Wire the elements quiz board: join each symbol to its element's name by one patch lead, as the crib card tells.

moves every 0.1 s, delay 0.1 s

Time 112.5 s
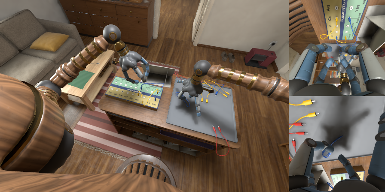C556 R575684367500600499405500469024t500476663i646500657m500519663r354500657e645587294 L496640376548586484463536585051t500535679i535500679m500465679r465500679e383621334

Rt500505500 L500499498500500499500
Rt500505500
Rt500502498i498500502m500496497r502500501
Rt500502500i500500501m500500499r500500501
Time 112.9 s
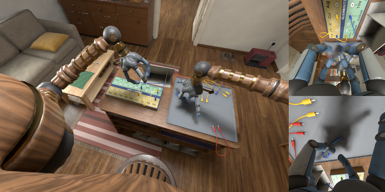C556 R575683367500600500405500469016t500482663i646500657m500518663r354500657e646587294 L496640376549586484463537585051t500535679i535500679m500465679r465500679e383622333

R500501499
R499506500 L501499499
R497512500r499500500
R497518499i501500499m500500501
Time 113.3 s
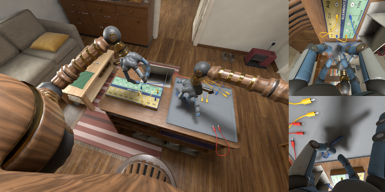C556 R575686367500600500405500469015t500483663i645500659m500517662r354500658e645589295 L496640376549586484463537585051t500535679i535500679m500465679r465500679e383622334

R498521499
R499520499
R500518499e495509502
R504515500e497506501
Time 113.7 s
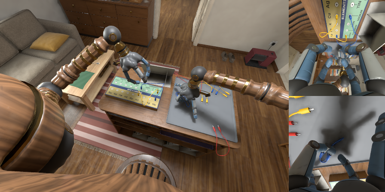C556 R574695367500600500405500469015t500483663i645500659m500517663r354500657e643594295 L496640376549586484463537585051t500535679i535500679m500465679r465500679e383622333

R508512501
R509509501
R508506501
R505503500
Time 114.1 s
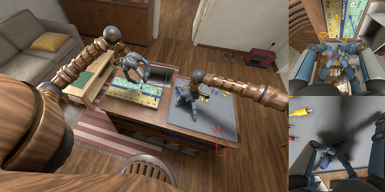C556 R577700368500600500405500469015t500483663i645500659m500517663r354500657e643596294 L496640376549586484463537585051t500535679i535500679m500465679r465500679e383622333

R503501500
hold
hold
hold
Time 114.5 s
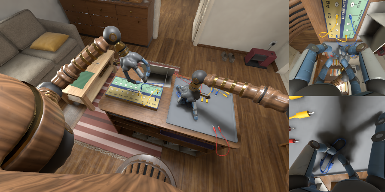C556 R578701369500600500405500469015t500483663i645500659m500517663r354500657e643596294 L496640376549586484463537585051t500535679i535500679m500465679r465500679e383622333

R501502499
R502504499
R502504499
R501503499
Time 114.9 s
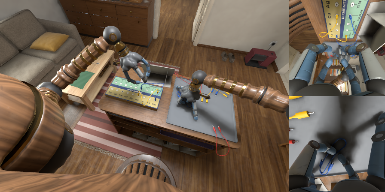C556 R578702369500600500405500469015t500483663i645500659m500517663r354500657e643597294 L496640376549586484463537585051t500535679i535500679m500465679r465500679e383622334

hold
hold
Rt500502500m500497500
Rt500505500m500495500
hold
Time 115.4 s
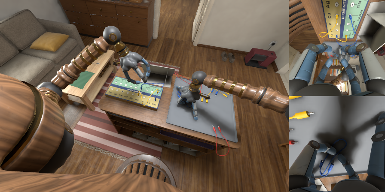C556 R578702369500600500405500469012t500484662i645500659m500516663r354500657e643597294 L496640376549586484463537585051t500535679i535500679m500465679r465500679e383622334

Rt500504500m500495500
Rt500504501m500496501
Rt500504501m500496501
Rt500504501m500496501
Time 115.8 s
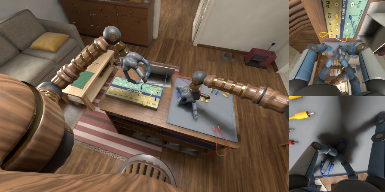C556 R579702369500600500405500469000t500490662i645500659m500510663r354500657e643597294 L496640376549586484463537585051t500535679i535500679m500465679r465500679e383622334

Rt500504500m500494501
Rt500503500m500494501
Rt500502498m500498498
Rt500505496i499500500m500494495r503500502
